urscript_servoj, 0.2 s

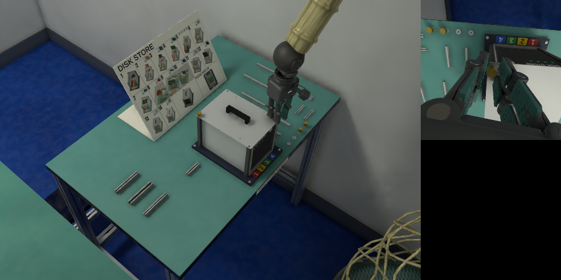R joints 149 24 0 126 -48 -28 -102, 581 -328 188, 1 0 -100, 72 69 1, 19. Torso joints 694. Base. Camera 699 627 1187, 6 -63 -77, -99 -10 0
servoj([2.5955, 0.4142, 0.0078, 2.2030, -0.8422, -0.4899, -1.7817])
rq_move(211)
set_torso([0.694])
set_base([0.000, 0.000, 0.0000])

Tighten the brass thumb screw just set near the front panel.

servoj([2.5950, 0.4094, 0.0006, 2.2006, -0.8162, -0.4829, -1.7447])
rq_move(234)
set_base([0.000, 0.000, -0.0005])
